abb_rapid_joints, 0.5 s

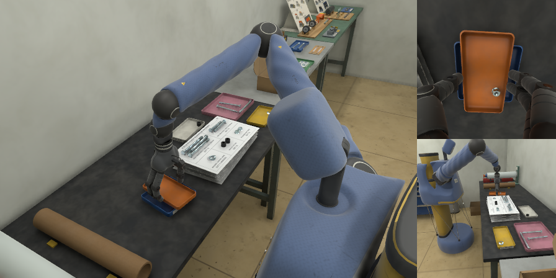R joints 123 29 -112 120 -71 21 89, 638 -80 52, 1 0 -100, 0 100 0, 94, tips 0 -62 177, 15 55 178, -15 56 178. Torso joints 455. Base. Camera -96 529 881, 55 -63 -55, -76 -65 -2
MoveAbsJ [122.6,29.1,-112.4,120.3,-70.9,21.0,89.0], vmax, fine, tool0;
g_MoveTo 94.5;
Set_thumb [0.0,-61.6,176.9];
Set_index [15.2,55.2,177.8];
Set_middle [-15.2,55.5,178.1];
Set_torso [455.3];
Set_base [0.0,0.0,0.0];

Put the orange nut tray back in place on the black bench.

MoveAbsJ [122.7,24.1,-109.6,118.3,-70.7,23.1,87.2], vmax, fine, tool0;
g_MoveTo 79.7;
Set_thumb [0.0,-47.7,176.9];
Set_index [15.2,44.5,177.3];
Set_middle [-15.2,45.2,178.0];
Set_base [0.1,0.0,0.0];
